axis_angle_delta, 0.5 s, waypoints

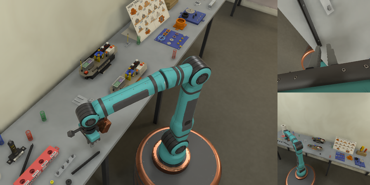R 494 317 949, 0 -1 -100, 77 -64 1, 16. Camera 201 1031 2125, 8 -68 -73, -98 -17 6

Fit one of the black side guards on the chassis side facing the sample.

position: 0.9 6.4 -4.6; rotation: 0.03 0.00 1.00 6.6
